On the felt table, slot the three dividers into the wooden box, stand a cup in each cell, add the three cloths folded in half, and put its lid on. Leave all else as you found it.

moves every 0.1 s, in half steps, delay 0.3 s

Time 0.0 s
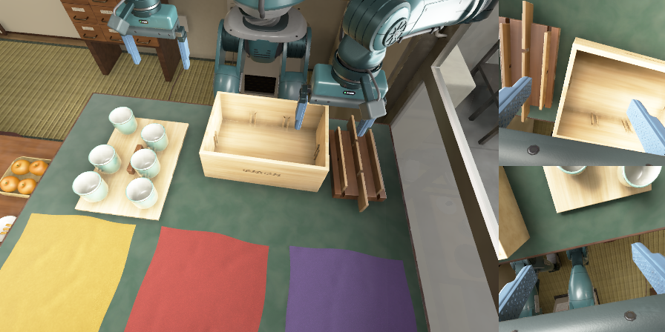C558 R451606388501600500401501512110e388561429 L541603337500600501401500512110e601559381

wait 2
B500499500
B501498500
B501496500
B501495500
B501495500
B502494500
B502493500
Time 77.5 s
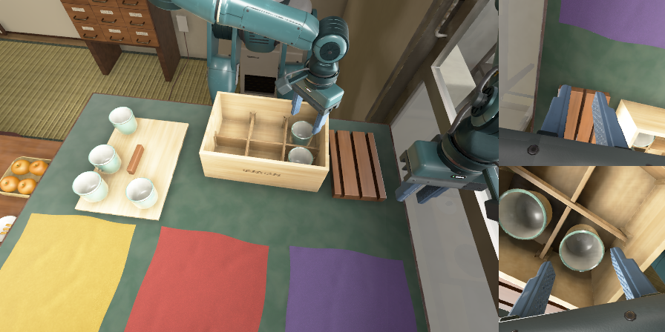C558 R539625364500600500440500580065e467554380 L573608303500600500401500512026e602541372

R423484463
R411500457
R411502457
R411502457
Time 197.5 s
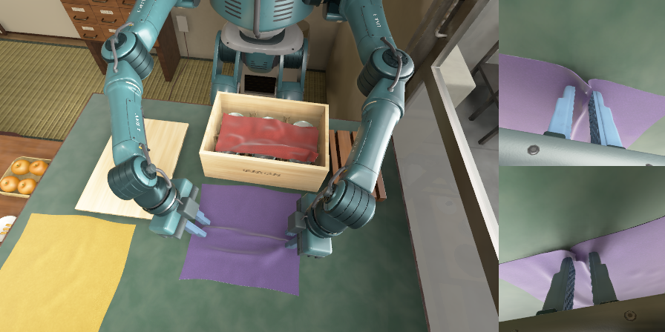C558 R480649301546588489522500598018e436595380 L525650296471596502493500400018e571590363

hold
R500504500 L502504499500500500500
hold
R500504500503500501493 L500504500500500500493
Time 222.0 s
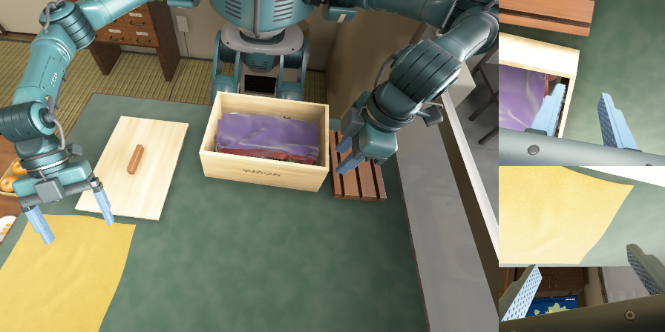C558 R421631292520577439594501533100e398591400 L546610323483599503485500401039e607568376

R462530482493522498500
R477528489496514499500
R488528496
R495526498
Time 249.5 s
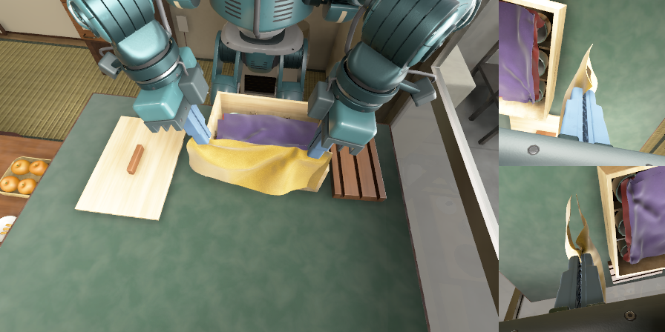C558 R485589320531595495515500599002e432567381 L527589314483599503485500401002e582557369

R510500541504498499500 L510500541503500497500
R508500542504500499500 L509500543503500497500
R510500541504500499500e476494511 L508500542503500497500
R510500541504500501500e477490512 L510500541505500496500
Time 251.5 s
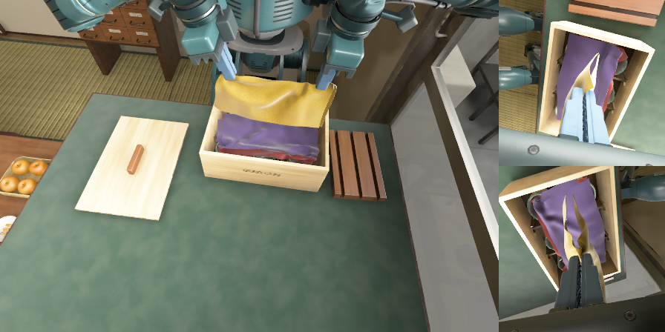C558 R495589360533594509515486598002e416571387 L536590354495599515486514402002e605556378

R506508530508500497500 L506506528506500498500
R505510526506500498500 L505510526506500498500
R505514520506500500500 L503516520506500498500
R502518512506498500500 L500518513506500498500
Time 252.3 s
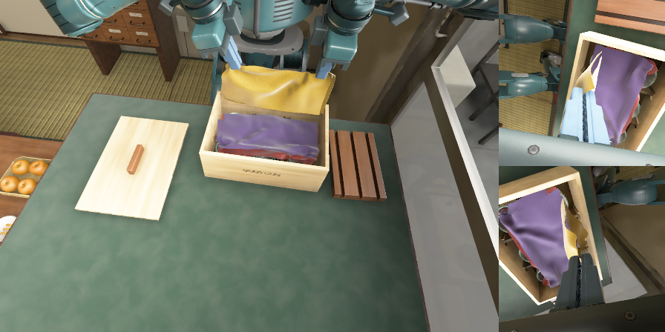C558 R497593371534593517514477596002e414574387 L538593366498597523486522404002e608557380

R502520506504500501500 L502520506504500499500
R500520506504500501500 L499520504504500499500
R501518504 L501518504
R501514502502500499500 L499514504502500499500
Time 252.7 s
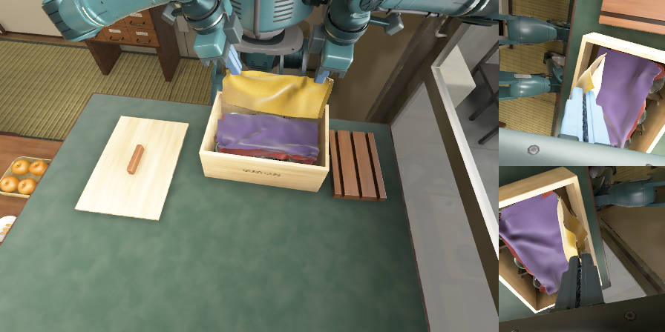C558 R497597373534592519514475596002e413577388 L539598367498597526486525404002e609559379

R501508502 L501508502
hold
L500500500
hold
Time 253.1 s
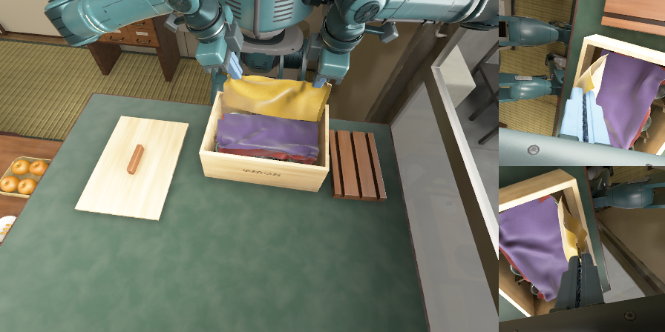C558 R497601374534592521514473595002e413579388 L539601368499596527486527405002e609561379

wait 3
R500506500502500499500 L500506500503500501500
R501512502504500499500 L500512500504500501500
R500516500504500499500 L500516500
R500516500504500501500 L500516500504500499500
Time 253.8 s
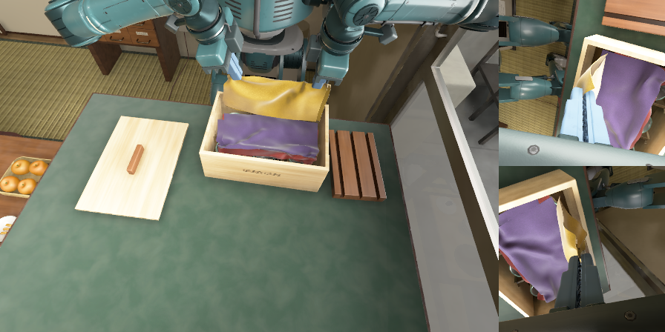C558 R497601374534591521514473595002e413579388 L539602368499596528486527405002e609562379

R498518494 L501518496e497498499
R499518490502500499500 L499518490502500499500e497500497
R497516484 L497514484
R496516482 L497516480
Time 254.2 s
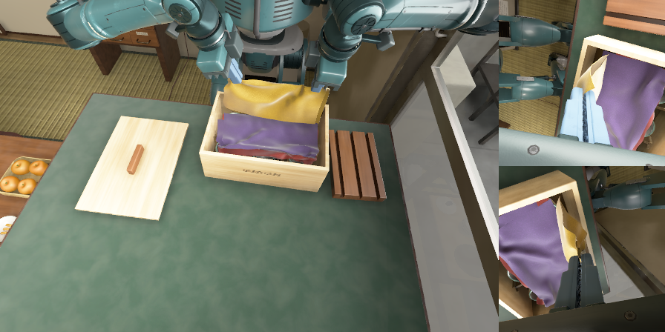C558 R497604374535591524514470594002e413581388 L539605368499595530486530406002e609563378

R497516480 L497516480
R496516478 L497516480
R496516478 L498516477
R496516478 L498516475
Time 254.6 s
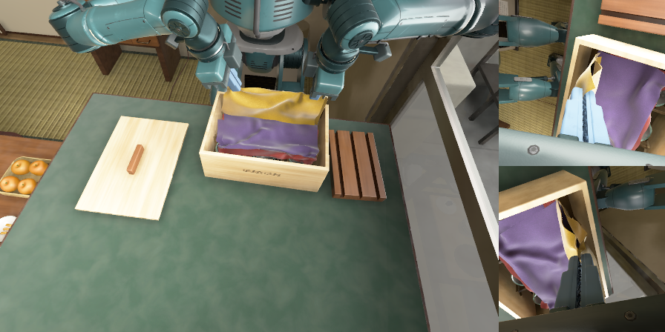C558 R496608371535590524514469594002e413583388 L538608365499595531486531406002e608564377

R496516476 L496516476
R496518476 L496518476
R496518476 L496518476
R498518477 L498518475
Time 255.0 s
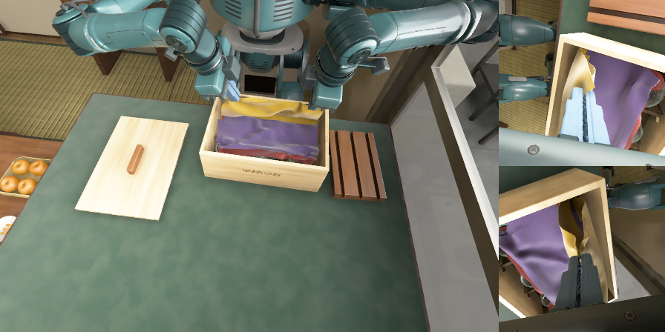C558 R496611366535590524514469594002e413585387 L538612360499595531486531406002e606566376

R496518478 L498518477
R496518478 L496518478
R496518478 L497518480
R497518480 L497518480
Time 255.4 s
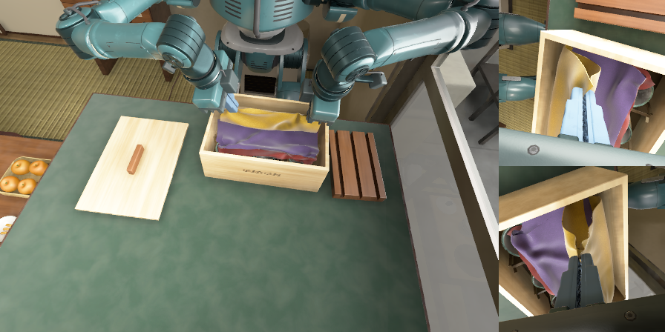C558 R495615361535590524514469594002e415587387 L537615355499595531486531406002e604567374

R497518480 L497518480
R497518480 L497518480
R498518482 L497518480
R497518484 L498516482
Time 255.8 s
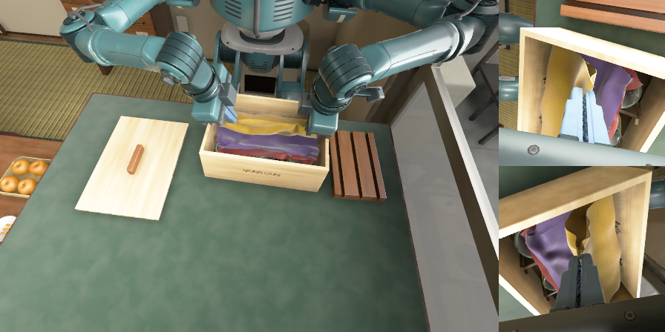C558 R494619357535590524514469594002e416588386 L536619351499595531486531406002e602569372

R497516486 L497514486
R497514486 L498514488
R497512486 L500514487
R498512488 L500514487
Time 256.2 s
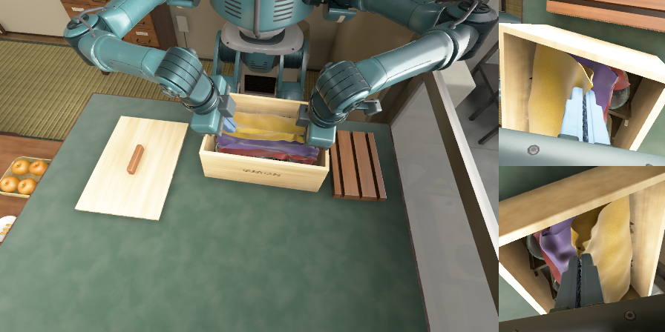C558 R494623353535590524514469594002e417590386 L536623347499595531486531406002e600571371

R498514488 L498514488
R498514488 L498514488
R499512490 L499514490
R500512494 L499512492
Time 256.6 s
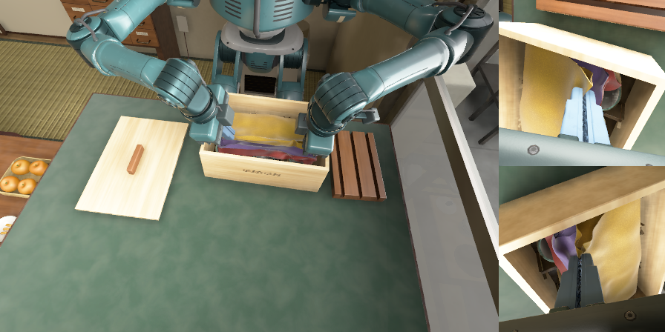C558 R493625350535590524514469594002e418591385 L536626344499595531486531406002e598573370

R500512494 L500512494
R498512494 L499510496
R499510496 L499510496
R499508498 L501508496
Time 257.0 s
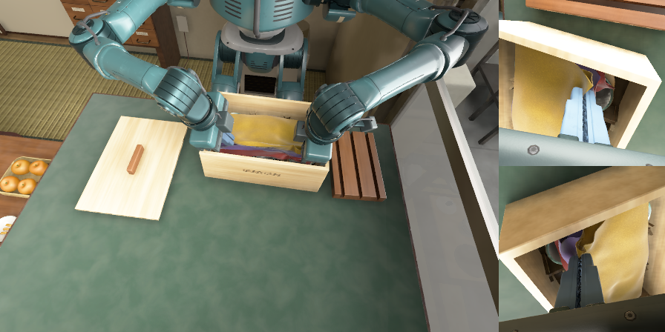C558 R493628348535590524514469594002e419592385 L535629342499595531486531406002e597574369

R499506498 L501506497
hold
hold
L500500500
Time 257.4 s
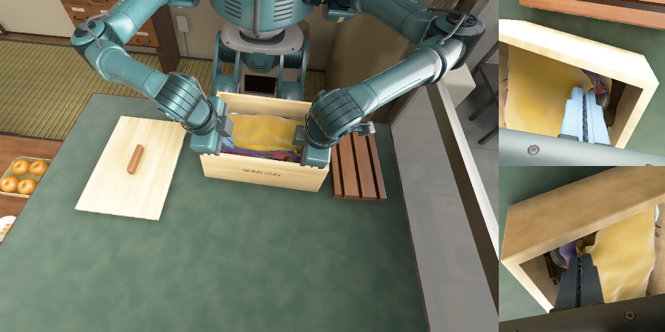C558 R493630347535590524514470594002e419593385 L535631341499595531486531406002e596575369

R500500500500500500515 L500500500500500500515
hold
hold
hold
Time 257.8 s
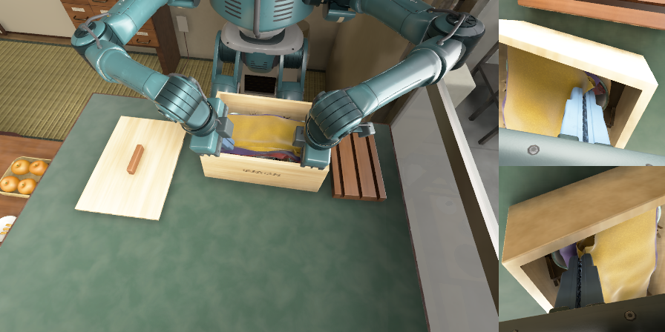C558 R493631347535590524514470594002e419593385 L535631341499595531486531406003e596575369

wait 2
R500494500 L499494498
R499488498 L499488498
R499484498498500501500 L499484498498500501500
R501486497 L499484498496500501500
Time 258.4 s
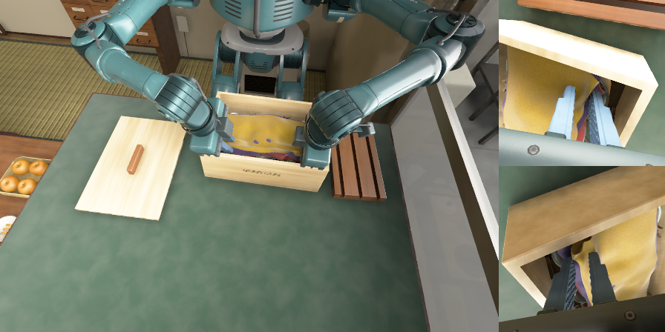C558 R493631347535590524514470594017e419593385 L535631341499595531486531406017e596575369

R499486498496500501500 L499484498
R499486498 L501484497497500499500
R499484496496500499500 L501484497496500499500
R499482496496500499503 L501480496494500502503e506482506
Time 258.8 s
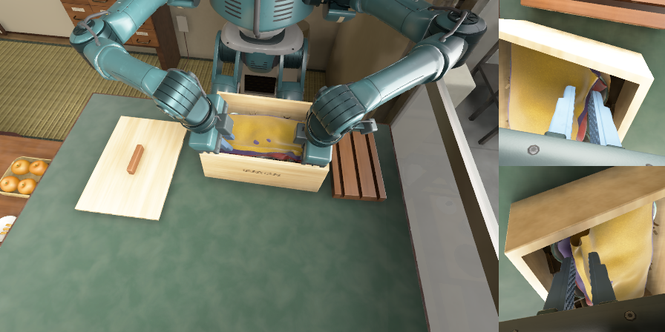C558 R493628347535591523514470594017e419591385 L535628341499595530486529405017e597574369

R496476495494500500500 L504474492493500505500
R494470494492500501500 L506468492491500505500
R491466493489500500500 L507466489489498506500
R489468493489502500504 L510468486489498504506
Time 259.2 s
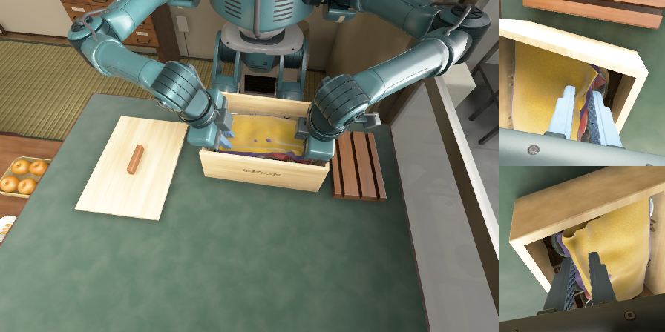C558 R493625346535592521514473595019e419590385 L535625340498596527486526405020e597571370

R481474494488508502500 L515474476491496503500
R471480495489516506500 L520478465492494503506
R461486497490524508500 L525484455494490502500
R453494500491528510505 L529486450494488500505
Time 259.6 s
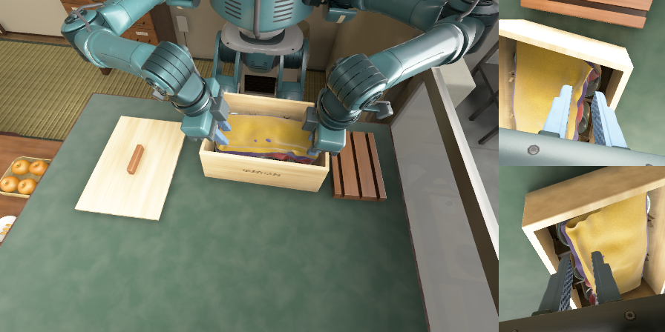C558 R491618345535593514515480597024e417586385 L537618338495598520486519403026e600568372

R449498501491530510500 L531488449494488500500
R449496501493530509500 L531488449492490501505
R451496498493530509500e466486525 L528488448492490501500
R453496500493528509503e472486523 L528488448492490501506
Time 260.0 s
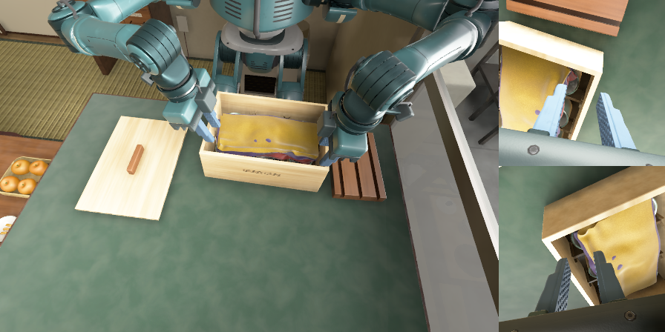C558 R483615344531595502530489595029e410584389 L542614329492599515492514401037e601567372

R462498501494524508500e479490518 L529490450494488500500
R472500499496516506500e484494514 L531490449494488500505
R487498498497508503500 L531488449494490500500
L529488450492490501505
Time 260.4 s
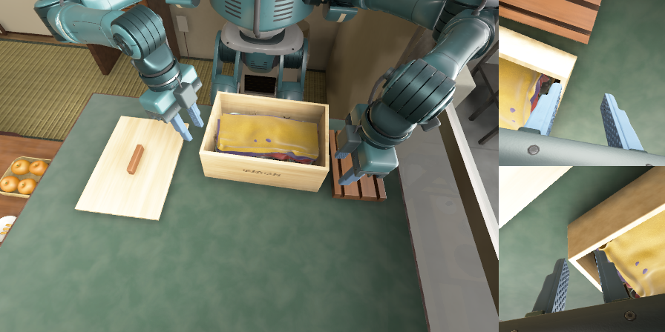C558 R473614344524597490551497586032e403581395 L548612318491599509500509400048e600566372

L529488450492490501500
L526488453494490500500
L521490463494492500500
L515496476496494499500
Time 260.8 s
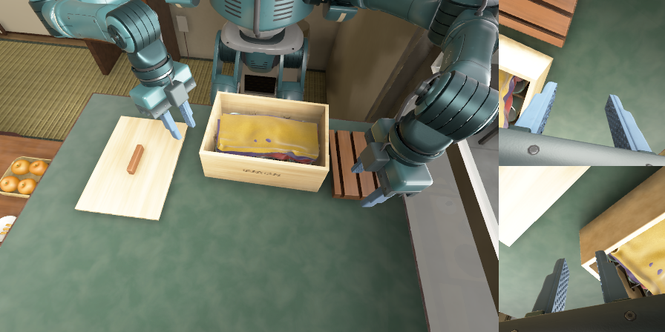C558 R469614344520597486557500582032e401580397 L554609307490599504508504400058e596565370

L508498487
L502500495499498498503
hold
hold
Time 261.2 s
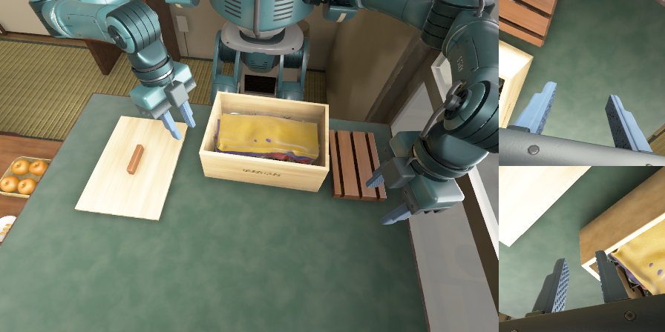C558 R469614344520597486557500582032e401580397 L559608299489599499514501401058e592565369

hold
hold
R492502501501506502500
R482506502503512501503
R468508501505520502500
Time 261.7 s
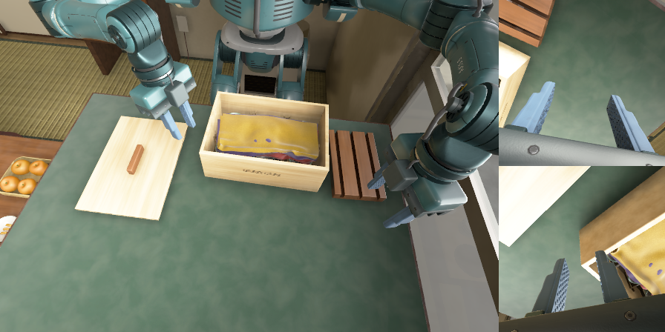C558 R469614344520597486557500582032e401580397 L559608299490600499515500401061e592565369

R458512500506528504500
R449512501506534506500
R448514502506536506504
R447516500506538506500
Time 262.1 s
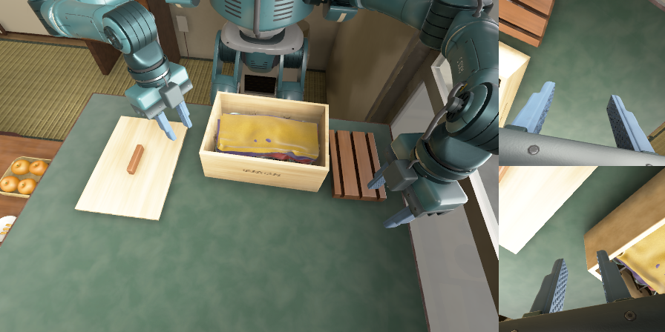C558 R466615344518597486564499577035e399581398 L559608299490600499515500401061e592565369

R449518501506536506500
R452520502508536506500
R458520500508536504500
R461522499508538504500
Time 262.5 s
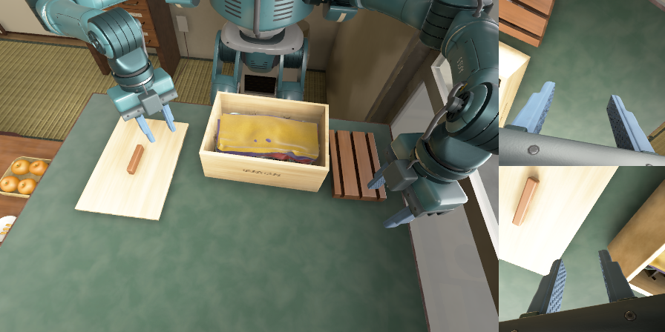C558 R455618344510599487581499558039e396581402 L559608299490600499515500401061e592565369

R464524500507536502504
R465526502507536502500
R465528502507536502500
R466528499507538502500
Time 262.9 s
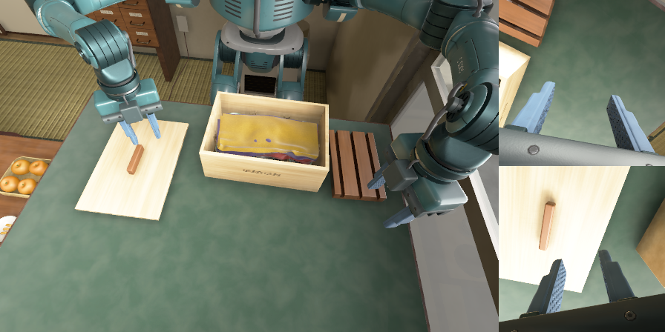C558 R446622344504600491594499534039e394582404 L559608299490600499515500401061e592565369

R468526499507536502500
R472526499507534502500
R477524502504528501500
R485524501503516501500
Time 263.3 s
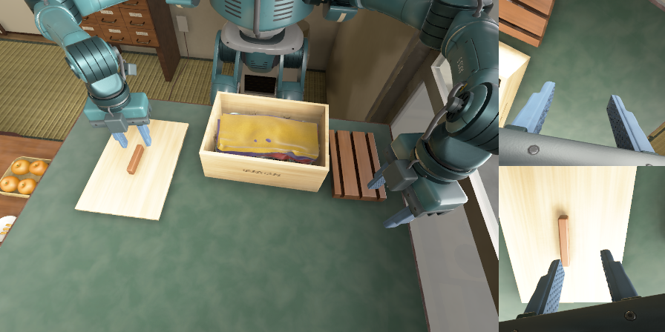C558 R438628344501600496600499508043e392584406 L559608299490600499515500401061e592565369

R492524501503506501500
R497524499
R499524498
R500522500
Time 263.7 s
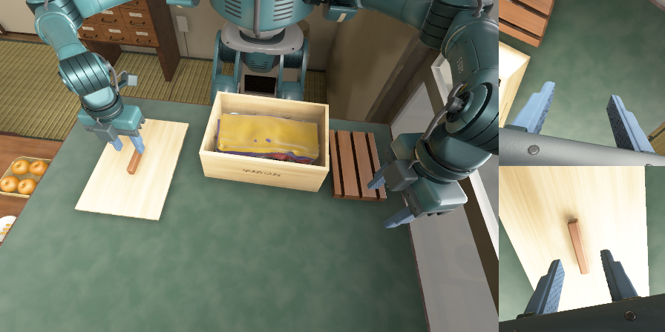C558 R433633344500600500599500488043e391586407 L559608299490600499515500401061e592565369

R500520500
R500512500
R500504500
hold
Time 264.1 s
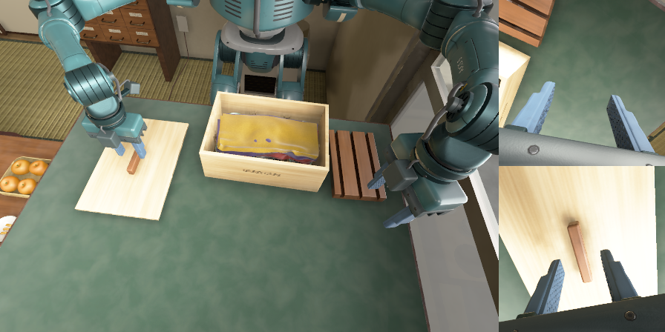C558 R433639344500600500599500487043e392588407 L559608299490600499515500401061e592565369

hold
R500504500500500500497
R500510500500500500494
R500516500
R500516500500500500496
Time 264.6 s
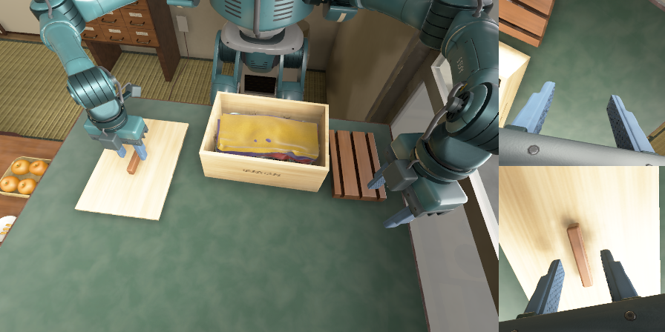C558 R433640344500600500599500488043e392588407 L559608299490600499515500401061e592565369

R498516501
R498516501500500500497
R500516500
R500512500
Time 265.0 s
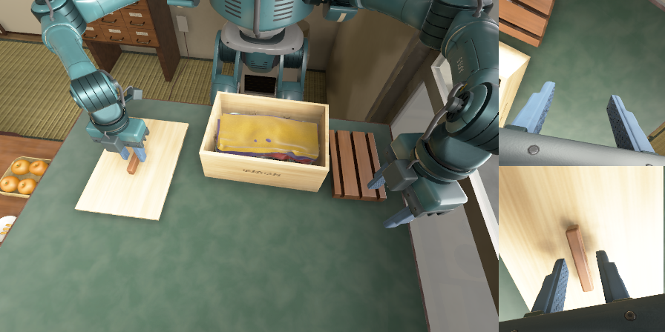C558 R433643344500600500599500488033e392589407 L559608299490600499515500401061e592565369

R500508500
hold
hold
R500500500500500500470
